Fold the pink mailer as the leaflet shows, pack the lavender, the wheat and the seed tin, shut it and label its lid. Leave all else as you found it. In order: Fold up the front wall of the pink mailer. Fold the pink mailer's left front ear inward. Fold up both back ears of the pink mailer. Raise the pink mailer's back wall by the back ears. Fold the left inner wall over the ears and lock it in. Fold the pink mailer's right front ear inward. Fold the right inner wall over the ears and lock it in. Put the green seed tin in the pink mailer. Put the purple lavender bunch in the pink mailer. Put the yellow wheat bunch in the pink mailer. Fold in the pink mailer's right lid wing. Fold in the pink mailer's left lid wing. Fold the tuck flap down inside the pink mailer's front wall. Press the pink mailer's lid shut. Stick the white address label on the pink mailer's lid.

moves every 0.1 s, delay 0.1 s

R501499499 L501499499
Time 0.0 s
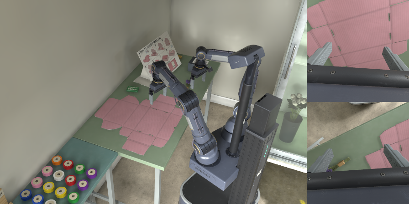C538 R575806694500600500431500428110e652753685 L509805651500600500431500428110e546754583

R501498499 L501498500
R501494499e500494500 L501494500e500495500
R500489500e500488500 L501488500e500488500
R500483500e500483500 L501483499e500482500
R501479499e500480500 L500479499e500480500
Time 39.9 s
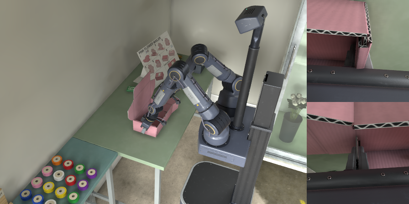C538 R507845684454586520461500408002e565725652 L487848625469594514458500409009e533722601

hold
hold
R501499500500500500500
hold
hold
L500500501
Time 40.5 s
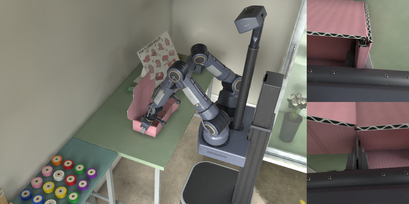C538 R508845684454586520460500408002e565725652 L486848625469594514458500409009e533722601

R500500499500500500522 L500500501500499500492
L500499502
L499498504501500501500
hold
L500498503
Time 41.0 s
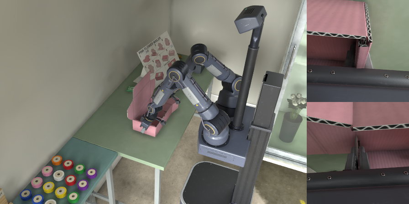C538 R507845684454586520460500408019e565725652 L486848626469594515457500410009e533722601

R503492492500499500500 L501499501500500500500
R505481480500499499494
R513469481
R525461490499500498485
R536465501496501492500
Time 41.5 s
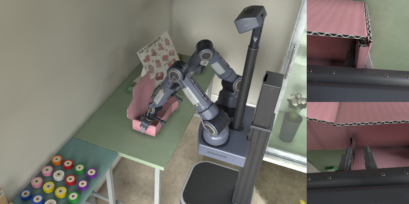C538 R512835678455587519461500408024e573718651 L486848626469594515457500410009e533721601

R543476509494502486480
R547485512493503484500
R551490508492502483500
R553498500492501483500
R552508493492501484500
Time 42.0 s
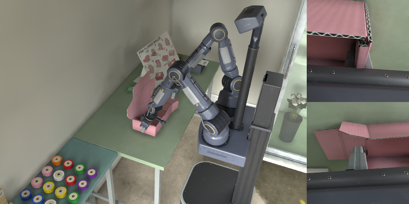C538 R536824681479597509458500409000e594705680 L486848626469594515457500410009e533722601

R538525492493501485500
R518541496495500488500
R496536503496500493500
R478515509496500499500
R468502509495500502500
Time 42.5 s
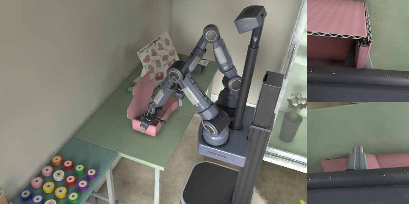C538 R546839680500600499458499409000e585710687 L485848626469594515457500410009e533722601

R464499504494500503500
R465500489494500503500
R468500474494500503500
R476500465496500503500
R485501465498500502500
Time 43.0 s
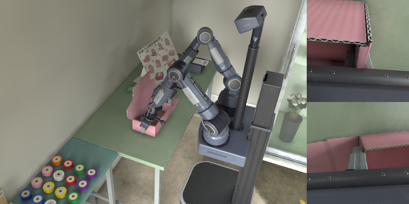C538 R528838676496599489458488410000e578717693 L485848625469594514457499410009e533722601

R485502462
R490501468
R498500494501500500500
R507500525502500499500
R512500545502500499500
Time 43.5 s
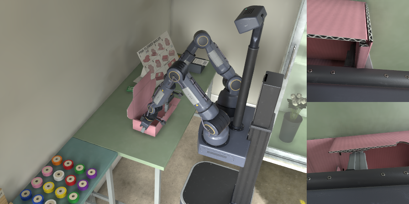C538 R523839665495599489458488410000e572719685 L486848626469594515457500410009e533722601

R512500549503500499500
R512502550504500498500
R510501550504500498500
R509501548503500499500
R509503548503500499500
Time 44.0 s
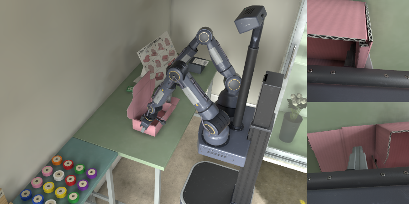C538 R529839692497600495458494410000e578718696 L486848626469594515457500410009e533722601

R508505548503500499500
R508506548502500499500
R509506548502500499500
R509505547503500499500
R507503533
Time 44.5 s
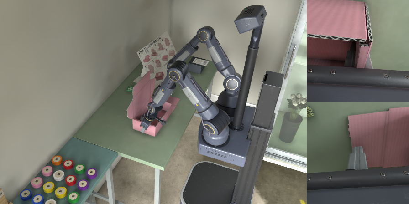C538 R533843722500600499458499409000e581723709 L486848626469594515457500410009e533722601

R503501513
hold
hold
hold
hold
R501506499500501500500 L501499499502500499500
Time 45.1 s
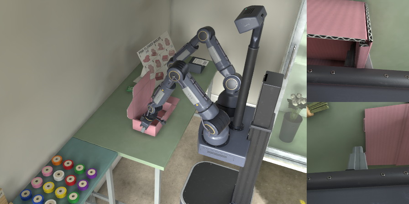C538 R534843725500600500458500409000e582724710 L486848626469594515457500410009e533722601

R501512499500502500500 L501499499504500498500
R500513498 L500499499505500498500
R499510496 L500499499505500498500
R497505492
R495499487499500501500
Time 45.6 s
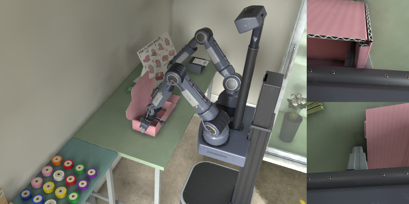C538 R534848725500600500456500410000e579727711 L486848626472594520458507410009e529722594

R495489488498500501500
R496479490497500501510
R495472488497500502509
R494470485497500502520
R491470480496500502500
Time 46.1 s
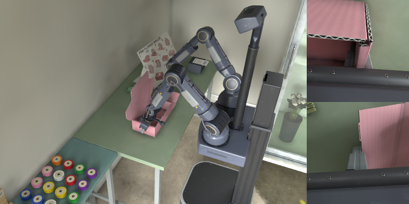C538 R531841719498600497456496410000e582723709 L485848625472594519458506410009e529722594

R489471477494500503538
R488473475490500505500 L502499503500500500500
R488477475487500507540 L502499503498500501500
R487485473485500508534 L502499502497501502500
R486493470484500508533 L501498500497501502500
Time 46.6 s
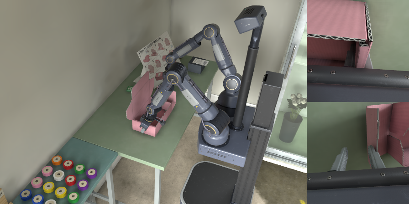C538 R526827708491598482457480412051e590718709 L486848626471594517458504409009e531722597

R483501464483500508500
R482508461483500508500 L501499501500501501500
R480509457483500508500
R480507458485501508486
R484503467491501505500
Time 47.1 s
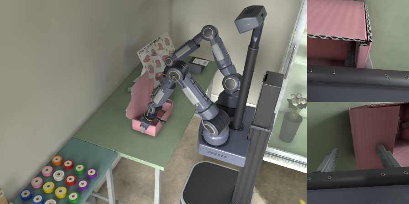C538 R516828688477585452463447424084e588725717 L486848626469594514458500409009e533722601

R490500477498500501480
R495502488507500497500
R498506496513500494496
R499507499516500492500
R499508500517500492500
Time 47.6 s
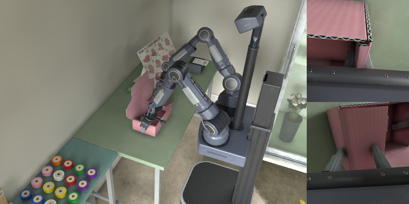C538 R511830678477586454462449423060e581726712 L486848626469594514458500409009e533722601

R500508501518500493500
R500507502519500495497
R500506502516501498500
R501505502513501500500
R501505502511501500500
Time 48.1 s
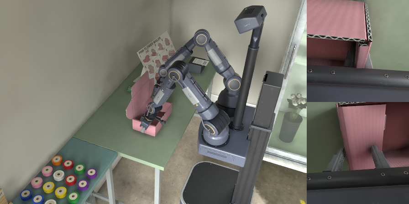C538 R510834678487598484458479412057e573721692 L486848626469594515457500410009e533722601

R501506501511501500496
R501512501513501502500
R501517501515501506497
R501519501512501509500
R501518502508500511497
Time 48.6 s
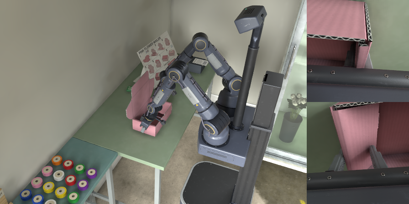C538 R510839679482598507456498410050e569720675 L486848626470594514457500409009e533722601

R501515503505500509500
R501511503503500505494
R503506505
R504502506500500501483
R504499507
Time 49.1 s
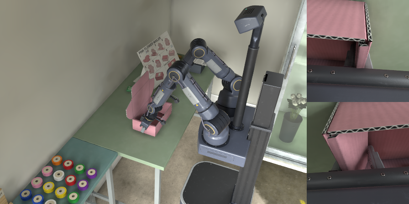C538 R510846680470594515456500410041e566723664 L486848626469594515457500410009e533722601

R504499507501500500490
R504499506501500499490
R503499505501501499490
R502500503501501500491
hold
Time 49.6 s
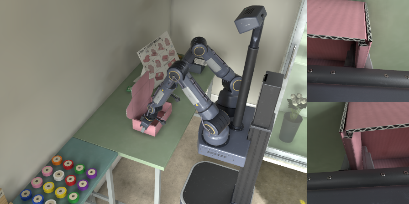C538 R511846683469594514456499410015e566722667 L486848627469594515457500410009e533722601

R501500500501500499497
hold
hold
R501504500
R501508500
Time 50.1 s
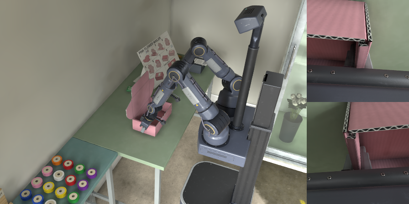C538 R512846683469594515456500410009e566722667 L486848626470594514457500410009e533722601

R501512500
R502516500
R502519500
R502520500500501500505
hold
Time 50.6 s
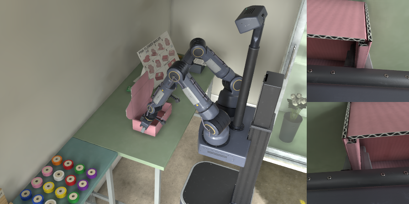C538 R511848683470594514457500410010e565723667 L486848626470594514458500409009e532722601

L500499501501500502506
R502517501501501501500 L497499503501501502500
R502516501 L495500505501502502500
R501509500 L495504504
R501502500 L497508503
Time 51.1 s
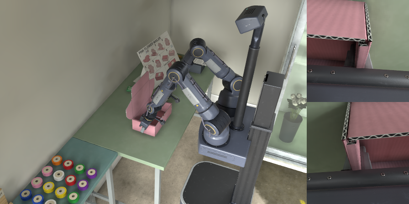C538 R512848683471594515456500410009e564724667 L485848627470594514456500410009e532722601

R501500500 L498512502
L498516502
L498517502501500501500
L498515502
L498508502
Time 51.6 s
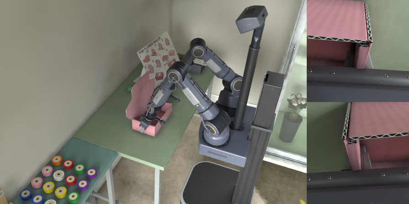C538 R512848683471595515455500411009e564724667 L485848627470594514456500410009e531723601

L498501502
L498499502
hold
hold
hold
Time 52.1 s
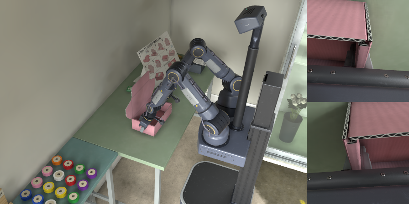C538 R512848684471594515455500411009e565723666 L484848627470594515455500411009e531723600

R501499500500500500500
hold
hold
hold
R501500499500500500517 L500500500500499501517
hold
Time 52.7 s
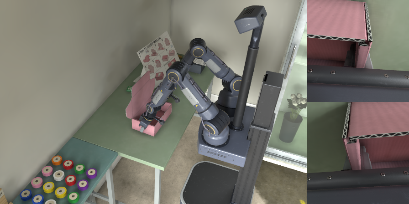C538 R512848684471594515455500411009e565723666 L484848627470594515455500411009e531722600

hold
hold
hold
hold
R501500500 L501501500
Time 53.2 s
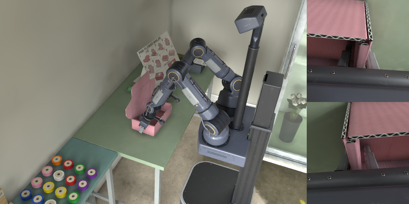C538 R512848683471595515455500411026e565723666 L484848627470594515456500410026e532722600

R504486498501499502500 L505487498
R510467495501499502504 L511467495500500501504
R513454493 L514454493
R512452494500500500506 L512452494500500500500
R517459492499500497500 L517459492498500497500
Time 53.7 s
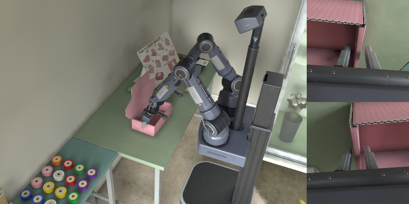C538 R516833681469594515456500410026e575715666 L488833625469594515456500410030e540714594

R527469486497500493500 L527469486496500493500
R536482481495500490500 L536481482495500490500
R541492479494500489500 L542491479495500489500
R543497478494500489500 L544497478494500489500
R544498478494500488500 L544499478494500488500
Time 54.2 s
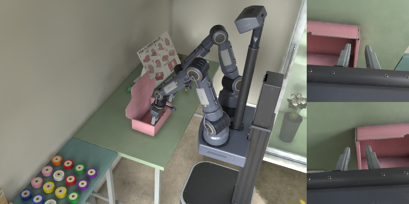C538 R533821673484598508456500410032e593705671 L505821617483598508456500410030e553705579

R532499484496500491500 L532499484496500491500
R514499493498500496500 L514499493498500496500
hold
hold
hold
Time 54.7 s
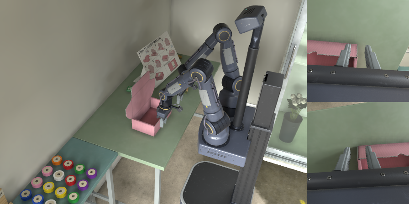C538 R543821667494600503456500410032e598703673 L516821611494600503456500410030e557703574

hold
B500499500
B502493500
B506483499
B509472499
B512462500
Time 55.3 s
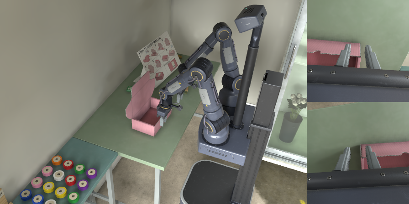C538 R544821672494600503456500410032e598703677 L516821616494600503456500410030e557703578

R501500501 B515454500
B517447499
B519442499
B519440499
B520437499
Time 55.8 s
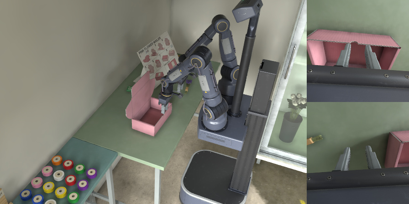C538 R547821705494600503455500411032e601703711 L519821649494600503455500410030e560703612

B520438499
B519441499
B518446499
B516452500
B513459500
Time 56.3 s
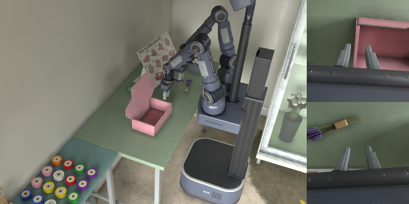C538 R550821736494600503455500411032e604703738 L522821680494600503455500411030e563703640

B510468499
B507477499
B504487500
hold
hold
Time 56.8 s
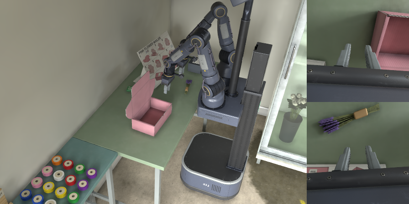C538 R552821750494600503455500411032e606703755 L524821694494600503455499411030e565703656

hold
hold
hold
R501476500 L501476500500499500515
R501453500500499501504 L501453500500497500529
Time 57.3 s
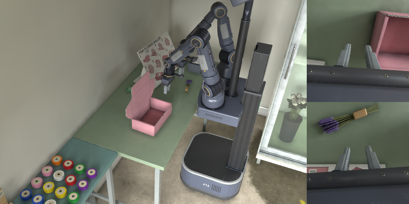C538 R551817749494600503455500411032e609702756 L523817694494600503456500410030e567702654

R502444501500499502500 L501445500500496499500
R501446505500500501505 L497447503499496499539
R500452517500500501500 L488452509499496499500
R500459529500499501500 L479459515499496499528
R499471541500499501500 L469471523499495499500
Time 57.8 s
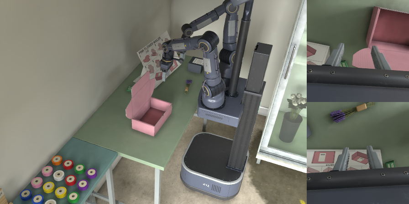C538 R552792754491600503456498410037e625700764 L520792696495600502462500408066e574701644

R499485549501499501500 L462484528500495499500
R499494554 L457493531500496499500
R499498555500500501500 L457498531500497499500
R499499554500500502500 L458500530500497499500
R500499554 L457500530500497500500
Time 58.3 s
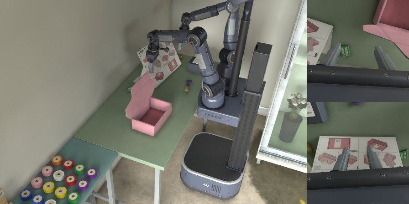C538 R550786785489599502458497410037e630701771 L495786714498600501470500405072e558707668

R500500554501499501500 L457500530500496500500
R499500552 L458500530500496500500
R499500554501499501500 L457502530500497500500
R499500554 L457506529500497500500
R499499554500500502500 L463518526501496500500
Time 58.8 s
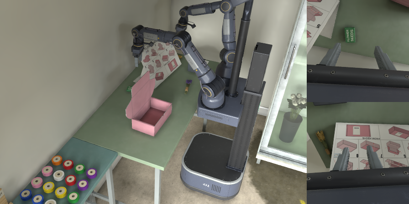C538 R549786815487599503459497409037e621703775 L472787730499600500476499403072e538726688

R499499554500499502500e472510512 L470531521501495500500
R500499552 L483541511500496500500
R499499553501499501500 L493549504500497500500
R499499554 L499552501500497500500
R499501553501500502500 L501552501
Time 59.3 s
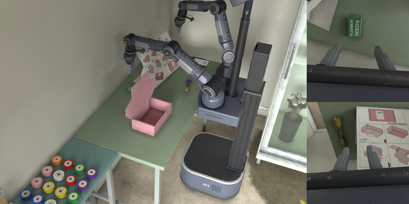C538 R548786845485599502460496408037e606711785 L463811737500600499483499401072e529743695

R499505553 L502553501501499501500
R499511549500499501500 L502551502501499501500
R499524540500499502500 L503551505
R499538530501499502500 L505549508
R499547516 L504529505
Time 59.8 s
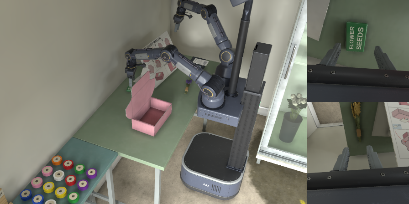C538 R547795869482598502462495408037e598724799 L464837739500600500484500401072e526750698

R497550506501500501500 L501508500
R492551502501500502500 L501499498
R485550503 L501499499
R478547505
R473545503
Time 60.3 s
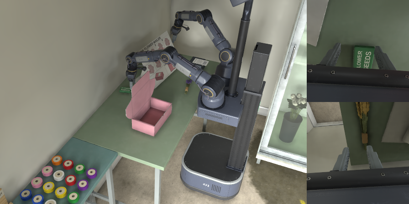C538 R542823873481598502462495408037e592736807 L464842740500600500484500401072e526754700

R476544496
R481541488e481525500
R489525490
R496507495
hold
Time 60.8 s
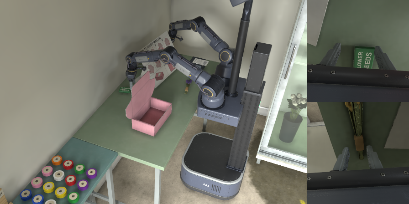C538 R532842871480598502462495408037e583751810 L464842740500600500484500401072e526754700

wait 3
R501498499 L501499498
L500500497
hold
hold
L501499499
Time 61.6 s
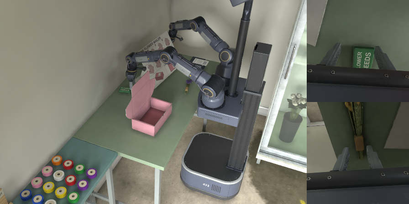C538 R532842871480598502462495408037e583751810 L464842739500600500484500401072e525754699

hold
L494498498501500503500
L480498496502500510500
R500498498 L471499494502499515500
L469499494502499516500
L476498495502499512500
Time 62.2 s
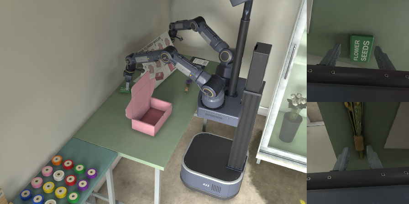C538 R532842871480598502462495408037e583751809 L455842738484599502485500401072e526753699

L489498497
L498499498500500502500
hold
hold
R500509497500499500500 L500510499
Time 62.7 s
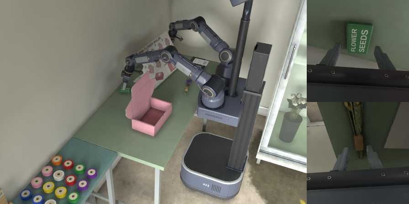C538 R532842871480598502462495408037e583751809 L450842737476597503485499401072e526752699

R499518496 L500519499
R499519497 L500519499
R499512498 L500513499
R500506498 L501506499
L501501499
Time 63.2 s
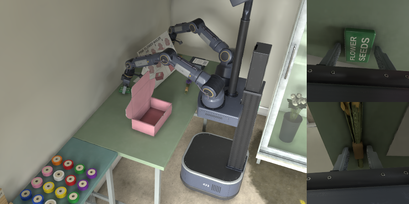C538 R531850870480598502463495407037e582755810 L450850737476597503485499401072e525757700

hold
R501499499500500500497 L501499499501500500497
R501499499500500500496 L501499499501499500496
hold
L500499499500500500500
hold
